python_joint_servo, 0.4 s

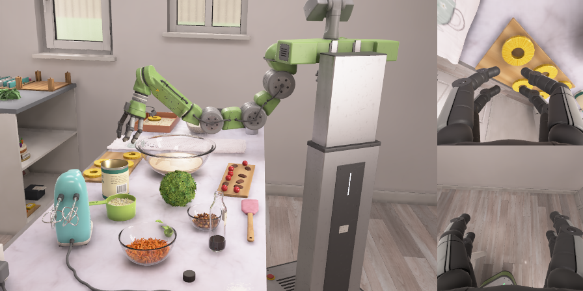R joints 25 -18 96 81 116 153 -155, 479 -380 1151, 64 -30 -71, -42 -91 0, 126, tips 18 -74 147, 18 74 147, -18 74 147, -18 -74 147. L joints 72 36 35 60 111 145 55, 227 787 998, -7 37 -93, -98 -18 0, 33, tips 18 25 146, 18 -25 147, -18 -25 147, -18 25 147. Torso joints 627. Base. Camera -1472 1184 1519, 86 -40 -30, -42 -91 3
right.servo_j([0.435, -0.307, 1.677, 1.417, 2.017, 2.674, -2.698])
right.gripper.move(0.126)
right.move_thumb(0.018, -0.074, 0.147)
right.move_index(0.018, 0.074, 0.147)
right.move_middle(-0.018, 0.074, 0.147)
right.move_ring(-0.018, -0.074, 0.147)
left.servo_j([1.253, 0.630, 0.613, 1.049, 1.933, 2.539, 0.952])
left.gripper.move(0.033)
left.move_thumb(0.018, 0.025, 0.146)
left.move_index(0.018, -0.025, 0.147)
left.move_middle(-0.018, -0.025, 0.147)
left.move_ring(-0.018, 0.025, 0.147)
torso.move(0.627)
base.move(0.000, 0.000, 0.000)

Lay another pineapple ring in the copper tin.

left.servo_j([1.246, 0.629, 0.573, 1.070, 1.963, 2.499, 0.993])
left.move_index(0.018, -0.024, 0.147)
